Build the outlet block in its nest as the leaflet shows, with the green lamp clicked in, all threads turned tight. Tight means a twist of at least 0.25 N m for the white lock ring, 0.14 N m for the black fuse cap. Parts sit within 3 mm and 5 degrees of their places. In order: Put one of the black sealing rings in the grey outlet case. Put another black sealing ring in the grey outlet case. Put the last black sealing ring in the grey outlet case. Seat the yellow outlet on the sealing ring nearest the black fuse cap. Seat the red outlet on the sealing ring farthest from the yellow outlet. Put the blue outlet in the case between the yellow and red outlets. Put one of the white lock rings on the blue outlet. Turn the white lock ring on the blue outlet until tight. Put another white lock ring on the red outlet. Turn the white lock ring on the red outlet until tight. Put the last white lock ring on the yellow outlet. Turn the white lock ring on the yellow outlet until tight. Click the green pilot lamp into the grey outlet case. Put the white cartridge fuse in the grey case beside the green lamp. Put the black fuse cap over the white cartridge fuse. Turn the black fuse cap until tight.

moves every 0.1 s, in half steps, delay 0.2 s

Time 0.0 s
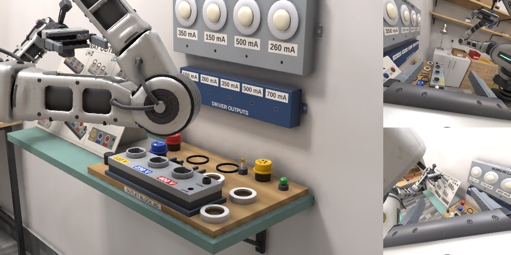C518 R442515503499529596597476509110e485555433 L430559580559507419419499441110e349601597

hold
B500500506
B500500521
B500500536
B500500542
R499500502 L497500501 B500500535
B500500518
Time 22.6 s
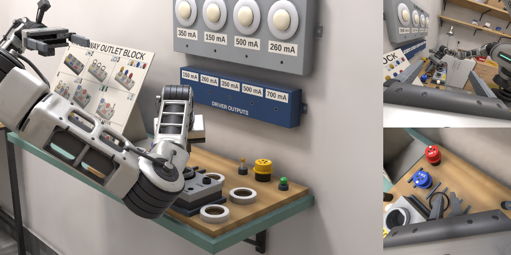C518 R489622552503579561600494503017e477595448 L418559586568507427427499432110e336601594

hold
R500500500
hold
R500500500500500500483
hold
hold
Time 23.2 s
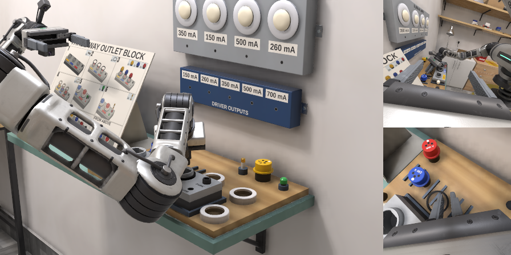C518 R489624552503579562600494503008e477595448 L418559586568507427427499432110e336601594

hold
R500498500
R498486499
R498468499
R492446498498500499500
R481432494496500500500
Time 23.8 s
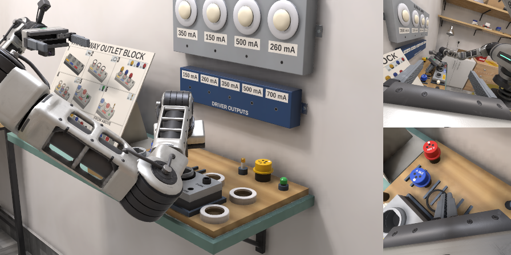C518 R488620552503579562600494503003e478594449 L418559586568507427427499432110e336601594

R461440488494502503500
R445458484490502506500
R431480480487502507500
R427498478487502507500
R445510484490502506500
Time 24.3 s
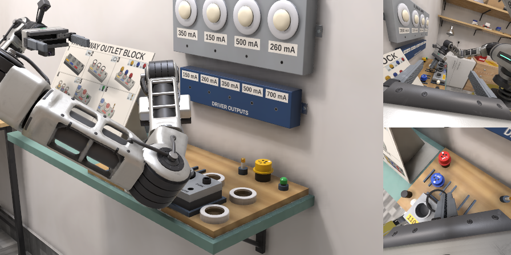C518 R477607548501583556600497502003e480590452 L418559586568507427427499432110e336601594

R469512490494502503500
hold
R496502500
hold
hold
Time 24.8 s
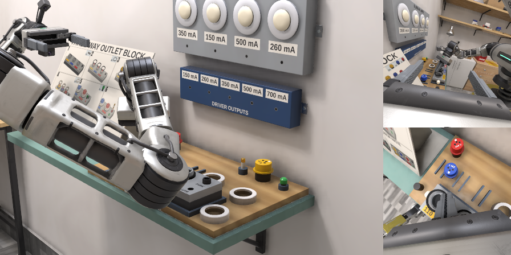C518 R469609546500586551600499501003e480591453 L418559586568507427427499432110e336601594

R501502498499500493500
R502504496500500484500
R502508496500500475500
R499510497501500473500
R498506499501500482500
R500504500500500491500
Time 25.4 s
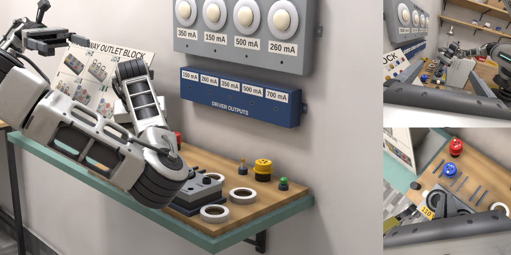C518 R469610545512585551599486501003e479592453 L418559586568507427427499432110e336601594

hold
R500500500
hold
hold
R500500500500500500510
hold
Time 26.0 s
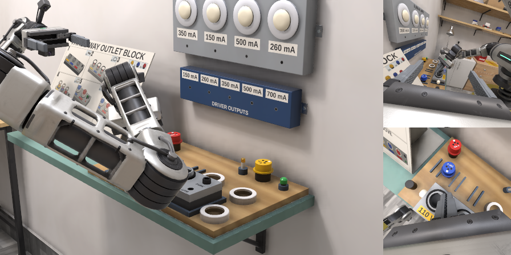C518 R469611545517584552598479501003e479592453 L418559586568507427427499432110e336601594

hold
hold
R499496502
R499492502500500504500
R497492501500500512500
R495496502501500523500
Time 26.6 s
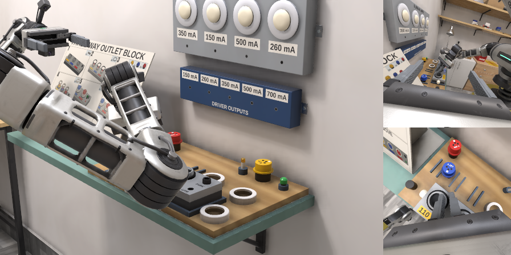C518 R468610545516584552598481501013e479592453 L418559587568507427427499432110e336601594

R494504503501500528500
R495508504501500523500
R496514503501500514500
R497518501
R501514498
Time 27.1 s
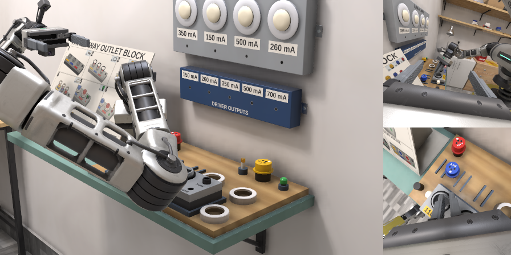C518 R467611546500585552600499501013e479592452 L418559587568507427427499432110e336601594

R501502498
R500490500
R500478500
R500480500
R500490500
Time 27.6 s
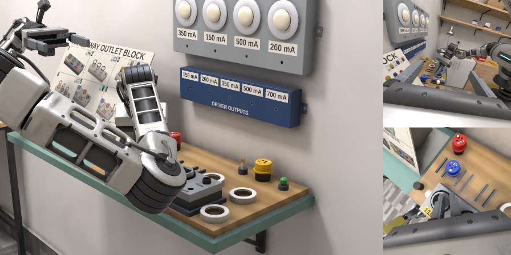C518 R467612546500585552600500501013e479593451 L418559586568507427427499432110e336601594

hold
hold
R502486501500500500536
R504472500
R523472496503504499500
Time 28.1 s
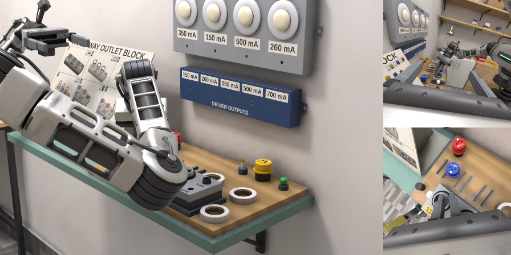C518 R467609546500585552600500501014e479592452 L418559586568507427427499432110e336601594

R545480493503510499500
R576490487504518500500
R600496484507524499500
R615498481510526499500
R622498478511528497500
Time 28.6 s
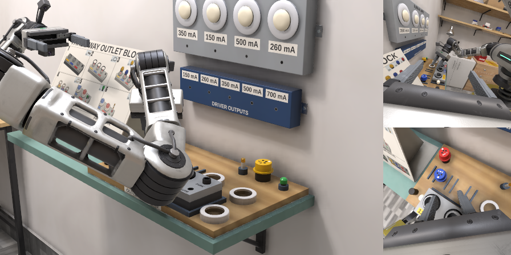C518 R480604544505584555600500491049e481589450 L418559587568507427427499432110e336601594

R624498477511528497500e498498471
R623498479511528497500
R623500479509528496500
R622500478510528494500
R606506481510524494500
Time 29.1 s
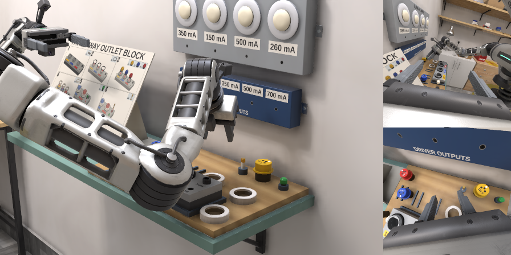C518 R513603538521578559594500466049e481587442 L418559586568507427427499432110e336601594

R585514483507520495500
R551518489504514497500
R523520496
hold
hold
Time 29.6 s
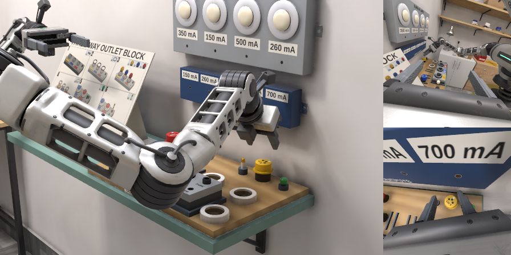C518 R535606534534573559586500450049e482586442 L418559586568507427427499432110e336601594

R500500500
R500502500
R500504500
R500512500
R499524497
R499540497
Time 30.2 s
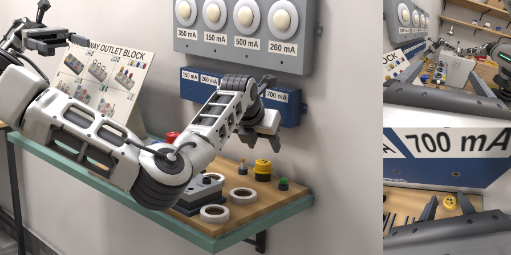C518 R536608534535573559586500449049e481587442 L418559586568507427427499432110e336601594

R501548498
R500538500500502500500
R500522500
R500510500
hold
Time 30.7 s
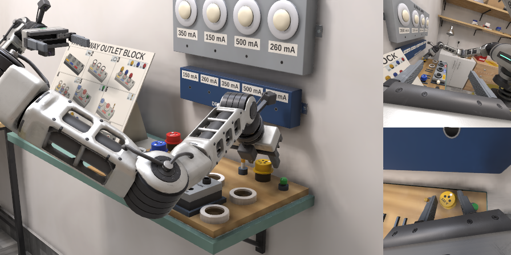C518 R536618534535573558586500449049e479590441 L418559586568507427427499432110e336601594

hold
R500500500500500500476
hold
hold
hold
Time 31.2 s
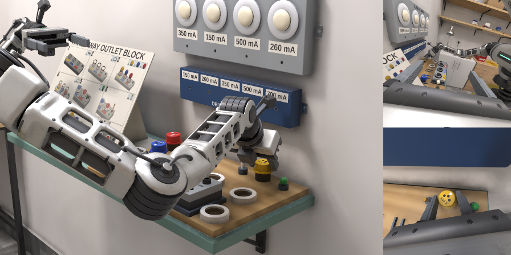C518 R536619534535573558586500449036e479591441 L418559586568507427427499432110e336601594

R498496499
R498482499
R497462501500498500500
R485440503500496500500
R465426506500492500500
R434434512500484500500
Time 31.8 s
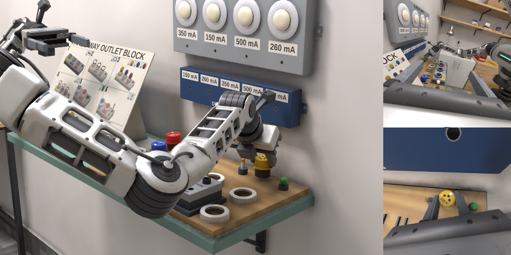C518 R535613534535573559586500450036e481588441 L418559586568507427427499432110e336601594

R406454517500476500500
R385476519500470500500
R372492521500468500500
R365502522499466502500
R364502523501466503500
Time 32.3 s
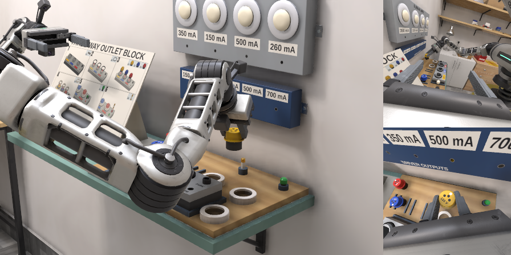C518 R515600537525573564593499464036e481586438 L418559586568507427427499432110e336601594

R364502523502466501500
R368502521500466500500
R378502518499470502500
R396506516499474502500
R430508512500482500500
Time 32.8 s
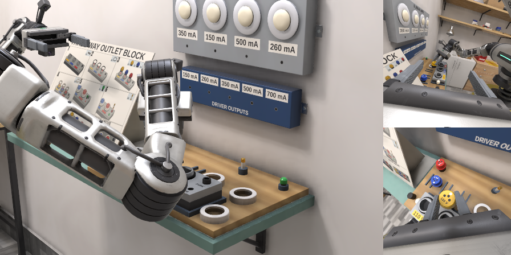C518 R476601543502573568600499498036e479591441 L418559586568507427427499432110e336601594

R462510507500490500500
R486508501
R496502500
R500500500
hold
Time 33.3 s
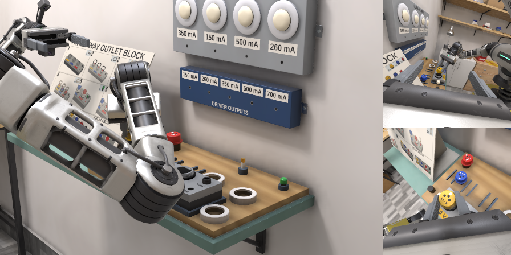C518 R462603545494573568600500509036e478593444 L418559586568507427427499432110e336601594

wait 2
R502502501
R502506501
R502510501502500501500
R500510500
R500508500
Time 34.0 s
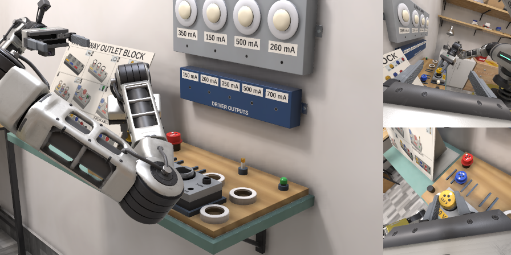C518 R462604545494573568600500509036e477594443 L418559587568507427427499432110e336601594

R500510500
R500512500
R500510500
R500510500
R500510500
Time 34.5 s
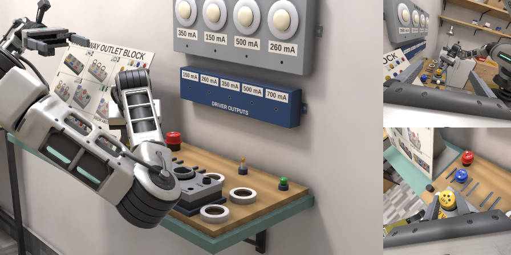C518 R462606545494573568600500509036e476595442 L418559586568507427427499432110e336601594

R500510500
R500510500
R500510500
R500510500
R500508500
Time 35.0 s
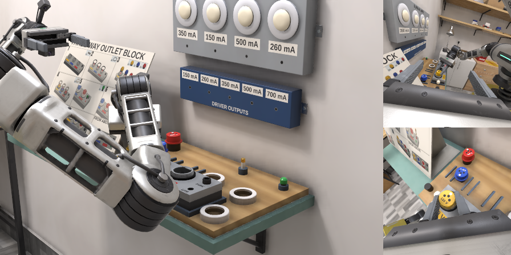C518 R462609545494573568600500509036e476596442 L418559586568507427427499432110e336601594

hold
hold
R500502500500500500513
hold
hold
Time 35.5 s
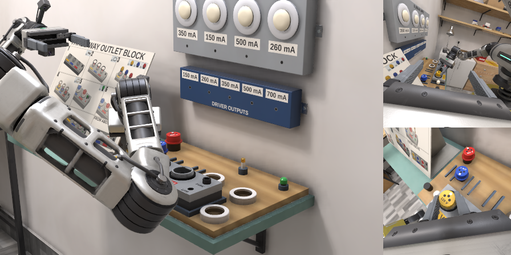C518 R462610545494573568600500509048e475596441 L418559586568507427427499432110e336601594

hold
R500492500
R502480501
R505468507498502499500
R510460519497506501500
R521466541497512501500
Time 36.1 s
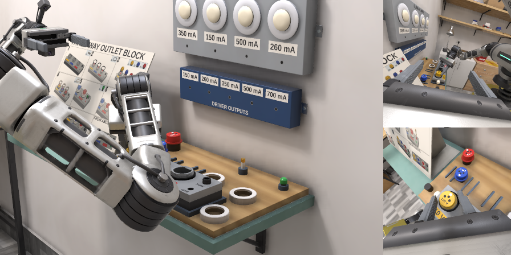C518 R463607546495573568600500508049e476595443 L418559586568507427427499432110e336601594

R533482564497518501500
R543496583496522500500
R551500594496526500500
R552502597496528500500
R552504597496528500500
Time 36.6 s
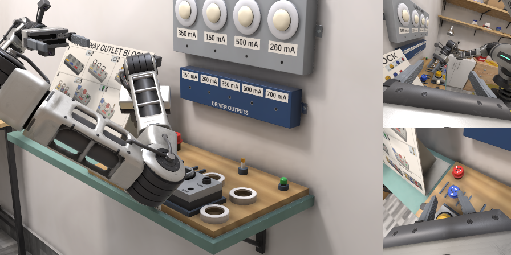C518 R471602561504575566600500494049e478593459 L418559586568507427427499432110e336601594

R547510585496524498500
R536522568498520499500
R524526543500514500500
R512522520
R506516506
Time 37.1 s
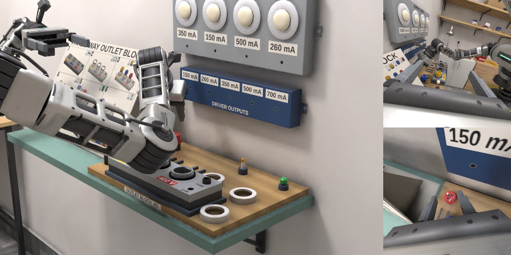C518 R483605584517578561596500472049e475588482 L418559587568507427427499432110e336601594

hold
hold
hold
R500512500
R498526499498502499500
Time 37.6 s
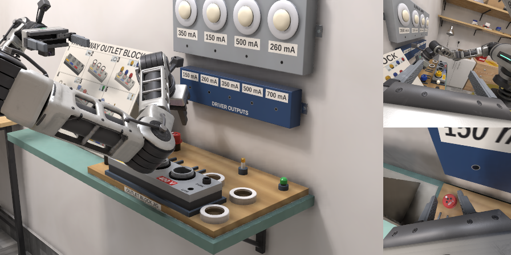C518 R484608585518577561596500471049e473588483 L418559587568507427427499432110e336601594

R499540497
R500546500
R500538500e489520496
R500522500
hold
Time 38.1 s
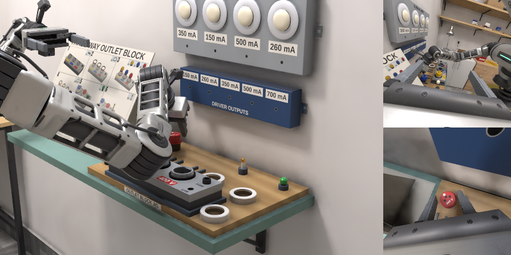C518 R484617585519578560595499470049e472591482 L418559586568507427427499432110e336601594

R500502500
hold
hold
R500500500500500500476
hold
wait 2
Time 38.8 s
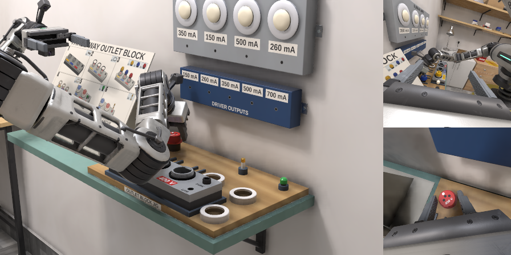C518 R484618585519578560595499470036e471593482 L418559586568507427427499432110e336601594

R500492500
R500476500
R502452492500504500500
R503430479500508500500
R504428455500518500500
